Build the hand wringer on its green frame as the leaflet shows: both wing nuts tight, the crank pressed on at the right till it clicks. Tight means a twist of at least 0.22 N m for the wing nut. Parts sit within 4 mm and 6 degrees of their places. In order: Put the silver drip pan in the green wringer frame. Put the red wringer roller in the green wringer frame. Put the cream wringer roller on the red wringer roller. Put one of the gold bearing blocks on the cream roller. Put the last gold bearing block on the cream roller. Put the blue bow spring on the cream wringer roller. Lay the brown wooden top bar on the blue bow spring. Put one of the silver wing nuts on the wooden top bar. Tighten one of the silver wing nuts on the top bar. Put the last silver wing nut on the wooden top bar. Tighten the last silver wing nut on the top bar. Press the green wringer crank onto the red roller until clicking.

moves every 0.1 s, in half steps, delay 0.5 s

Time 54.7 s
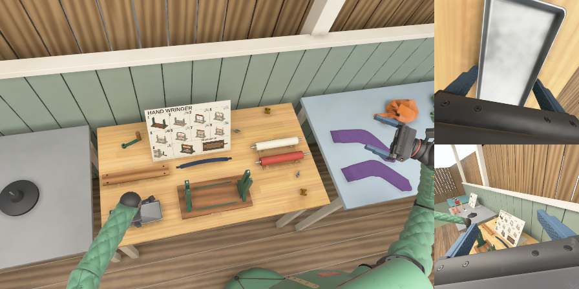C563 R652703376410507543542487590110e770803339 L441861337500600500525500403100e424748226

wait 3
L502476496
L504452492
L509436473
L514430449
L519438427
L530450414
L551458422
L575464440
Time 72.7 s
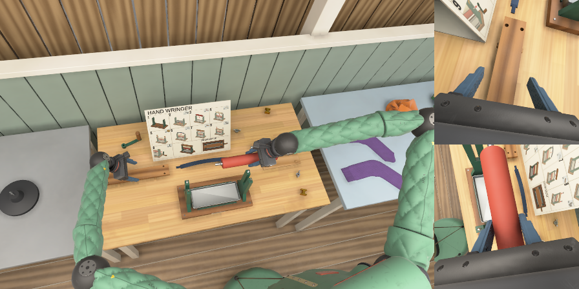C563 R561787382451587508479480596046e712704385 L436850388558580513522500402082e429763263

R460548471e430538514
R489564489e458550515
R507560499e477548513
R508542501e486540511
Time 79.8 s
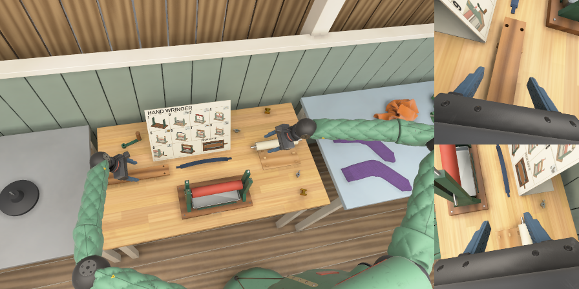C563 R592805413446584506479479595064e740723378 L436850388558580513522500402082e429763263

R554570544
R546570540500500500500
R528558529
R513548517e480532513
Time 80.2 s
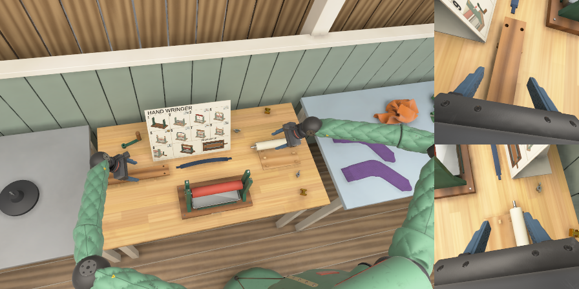C563 R606819425445584506479479596064e747732375 L436850388558580513522500402082e429763263

R504528505e481518512
R503510500e485512509
Re485510509
R502496499
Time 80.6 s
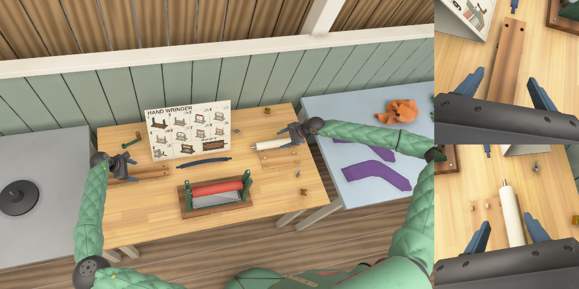C563 R617835435445583505479480596064e751742374 L436850388558580513522500402082e429763263

hold
R501510502
R501524507501500502500
R499538511
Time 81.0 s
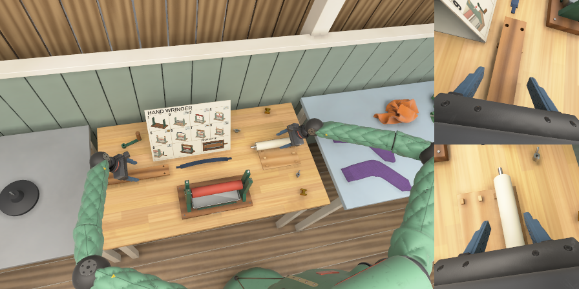C563 R619843437445583505479480596064e750746375 L436850388558580513522500402082e429763263

R500548513
R500548510e468536517
R501536507e475524514
R501526504e480520510
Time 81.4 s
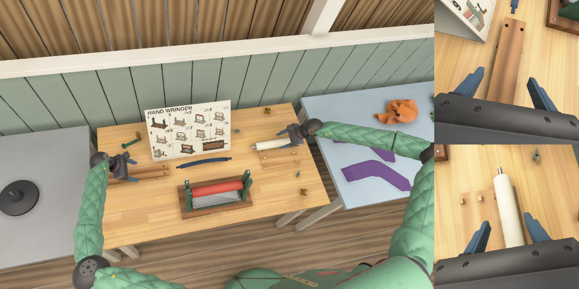C563 R618843438445583506479480596064e749746375 L436850388558580513522500402082e430763263

R501520504e482522509
R501512502e483516508
Re483520508
R502498499498500501467
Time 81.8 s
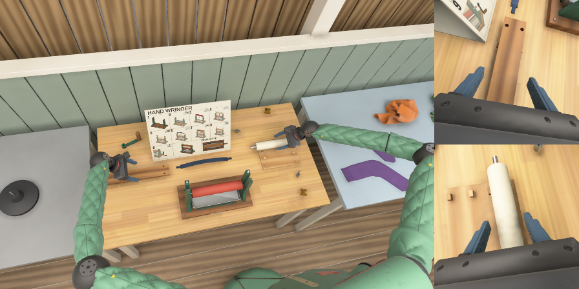C563 R618853440445583506479479595064e746752377 L436850388558580513522500402082e430763263

R502498499
hold
hold
hold
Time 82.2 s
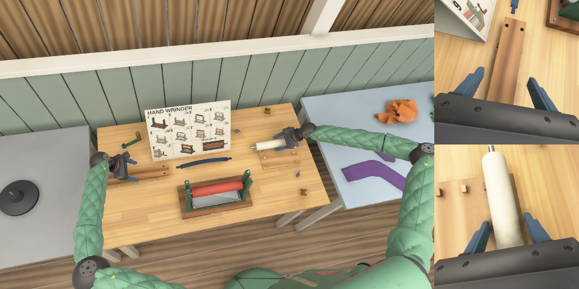C563 R618858441445583506479479595063e744754378 L436850388558580513522500402082e429763263

hold
hold
R500476497
R498452497
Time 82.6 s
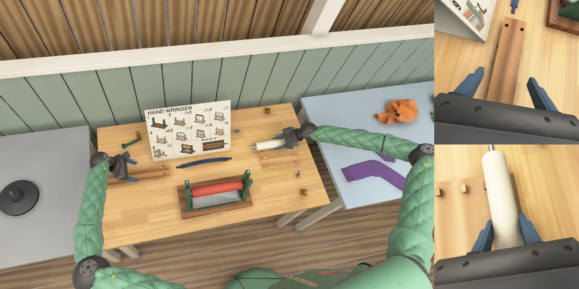C563 R618858441444583505479480596046e744755377 L436850388558580513522500402082e429763263

R490426490e494468505
R484412479e494460505 Le507510522
R472404471e491460507
R466414463e488466507
R458408459
R456410456
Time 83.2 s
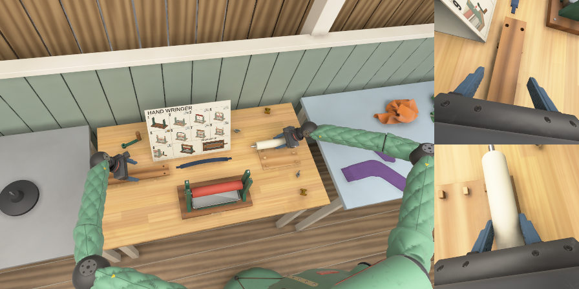C563 R617855441444583505479480596046e745753377 L436850388558580513522500402082e429763263

R455408454
R455406454e470460513
R453408453e471458512
R452408451e463456514
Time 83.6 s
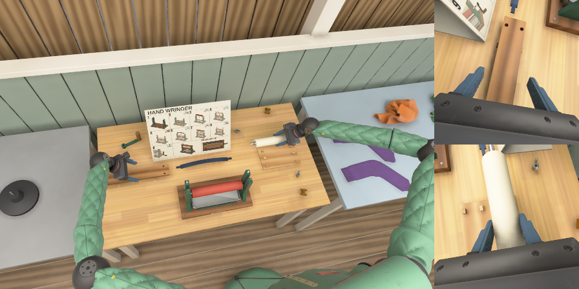C563 R611837436444583505479480596046e746742377 L436850388558580513522500402082e429763262

R450416448
R446422446
R440428442
R438434439e442464520
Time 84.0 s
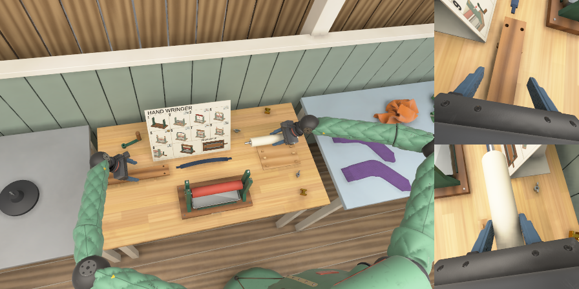C563 R601819427445583505479480596046e744732378 L436850388558580513522500402082e429763263

R436444433e435460520
R432450431
R429462428
R427470428e416472522
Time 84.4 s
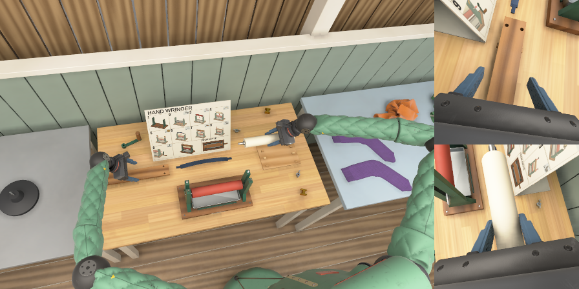C563 R590802416445583505479480596046e738722379 L436850388558580513522500402082e429763263

R427480425
R428484427
R427490425
R427492425e395482515
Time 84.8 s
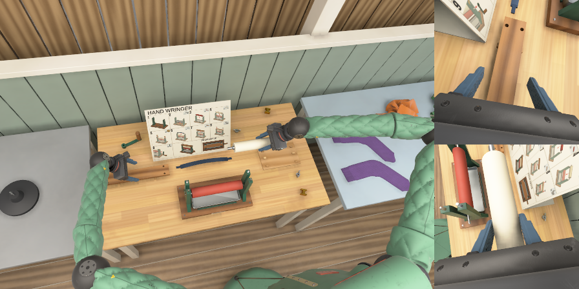C563 R575791403445583505479480596046e727712382 L436850388558580513522500402082e429763263

R426494423
R427496425
R432510431502500499500
R442526441e405516511
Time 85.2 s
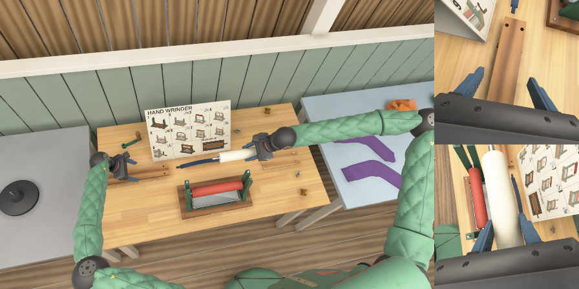C563 R558787388445583505479480596046e710705386 L436850388558580513522500402082e429763263

R468548462e431534513
R493562485e464548515
R506556498e478548514
R507540499e483538511
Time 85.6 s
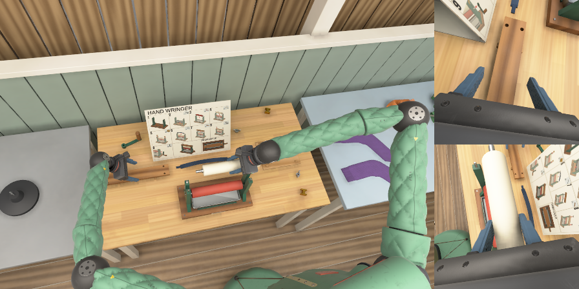C563 R541787372445583505479480596046e690701388 L436850388558580513522500402082e429763263

R506518498e488524507
Re490514503
hold
hold
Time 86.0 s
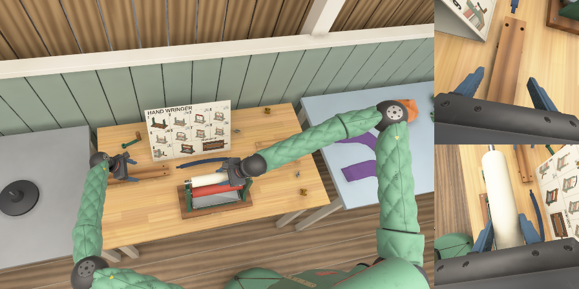C563 R532798364445583506479479596046e677705391 L435850388558580513522500402082e429763263

hold
hold
R506494501500500503500
R506494501
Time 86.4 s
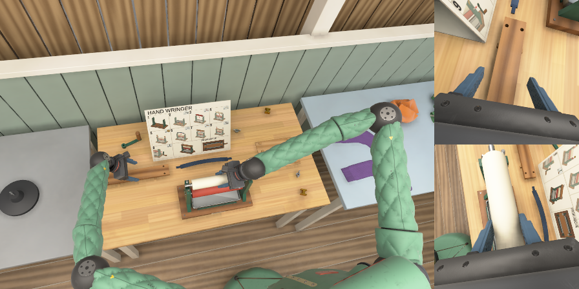C563 R532805364445583506479479596046e675710392 L436850388558580513522500402082e429763262

hold
hold
hold
R502506496
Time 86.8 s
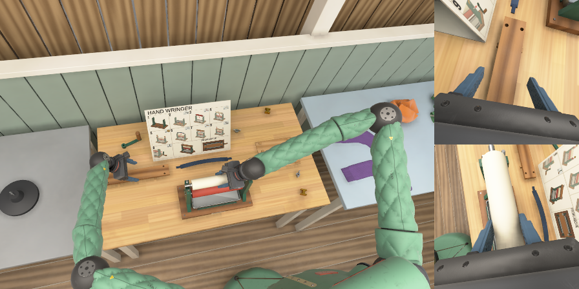C563 R532804364445583506479479596046e675710392 L436850388558580513522500402082e429763263

R502520496502500499500e478518504
R503522498e481518505
R503516498e482520503
R503514498e488520504
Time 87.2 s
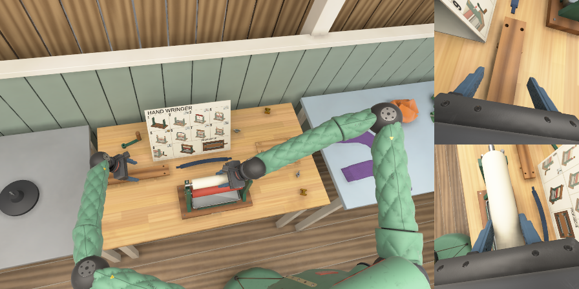C563 R533805364445583506479479596046e676710392 L436850388558580513522500402082e429763263

R503514498e485522504
R504524499e486528505
R505536496e482538506
R505538496e482540506
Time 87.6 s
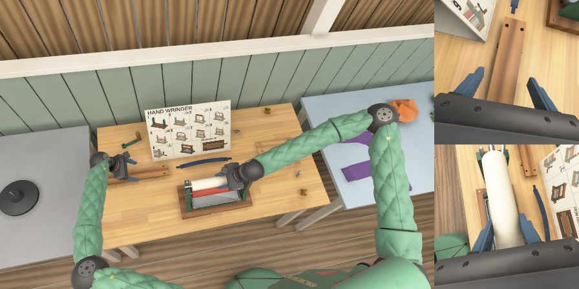C563 R532809364445584506479479595046e674712393 L436850388558580513522500402082e429763263

R503532498e484532505
R505522496
R505512496
R503502498
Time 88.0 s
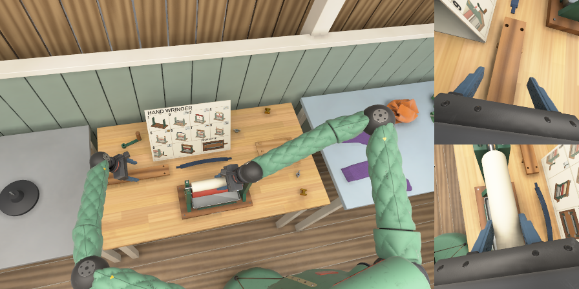C563 R532815364445584506479479595046e674716393 L436850388558580513522500402082e429763263

hold
hold
hold
hold
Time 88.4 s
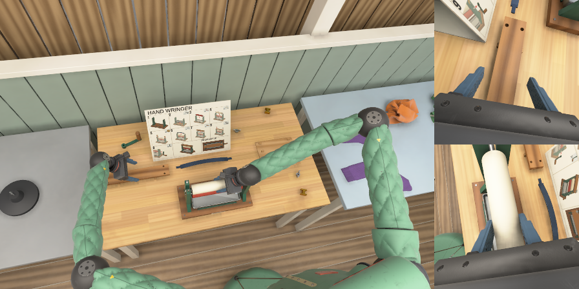C563 R532822364445584506478479595046e672722395 L436850388558580513522500402082e429763263

R503498498500500500521
hold
hold
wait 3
R504486495
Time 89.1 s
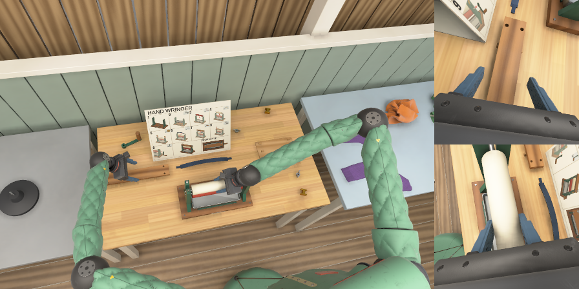C563 R532823364445583506478479595046e672723395 L436850388558580513522500402082e429763263

R507466492
R517444489500502500500e511464494
R531428491498504501500e525450490
R548424493497504500492e547448489
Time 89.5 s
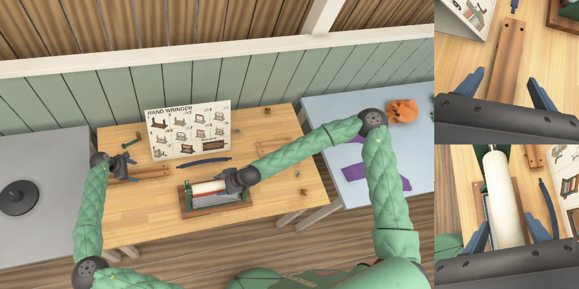C563 R532823364445583506479479595067e672723395 L436850388558580513522500402082e429763263

R568426500497506500500e565452485
R584430504496508501500e586458484
R590436506494508499500e594466481
R597450508494508499500e598474477
